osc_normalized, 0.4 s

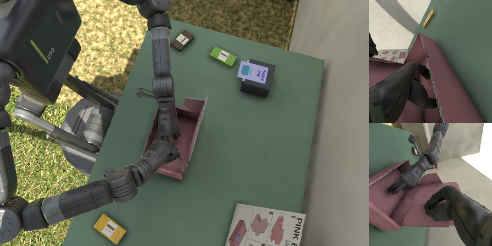R 473 -176 188, 60 23 -77, -9 97 22, 0, tips 15 41 124, 24 50 125, 6 49 125, -10 41 61, -21 41 55. L 432 -59 19, 35 -1 -94, -10 99 -5, 61, tips 13 -8 124, 23 -83 125, 6 -83 125, -10 -40 65, -21 -40 58. Base. Camera 544 -383 1153, -7 32 -94, 96 29 3

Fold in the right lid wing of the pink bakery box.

[0.200, 0.125, 0.001, -0.052, -0.091, -0.030, 1.00, 0.000, 0.000, 0.000, 0.000, 0.000, 0.000, 0.000, 0.000, 0.000, 0.000, 0.000, 0.000, 0.000, 0.000, 0.000, 0.000, 0.000, 0.000, 0.000, 0.000, 0.000, -0.21, 0.000, 0.000, 0.000, 0.000, 0.000, 0.000, 0.000, 0.000, 0.000, 0.000, 0.000, 0.000, 0.000, 0.000, 0.000, 0.000, 0.000, 0.000]
